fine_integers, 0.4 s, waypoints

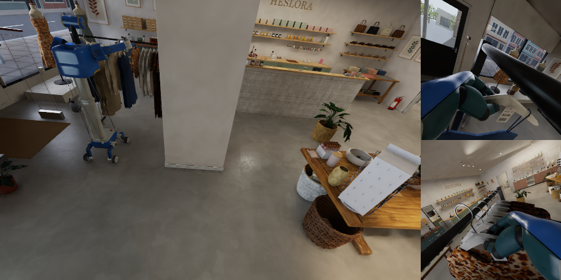R 722 -389 1503, 91 2 -42, 2 -100 0, 7, tips 17 43 121, 23 65 125, 4 67 124. L 814 401 1452, 90 1 -43, 2 -100 0, 0, tips 16 -37 123, 21 -54 125, 4 -50 124. Base. Camera -2218 -1488 2126, 79 -6 -61, 0 -99 11
72160,-38885,150258,-26443,-254,-16812,745,1685,4325,12117,2290,6471,12504,410,6670,12420,81406,40124,145232,-26470,-228,-16774,0,1556,-3744,12287,2134,-5417,12475,442,-4965,12376,0,0,0

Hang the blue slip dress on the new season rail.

71882,-38887,150472,-26523,-69,-16888,0,2285,6825,10717,2063,4383,11698,450,5919,12144,80967,40162,148347,-26478,12,-16857,0,1872,-6268,11167,1912,-3029,11180,489,-4277,11930,68,7,-1
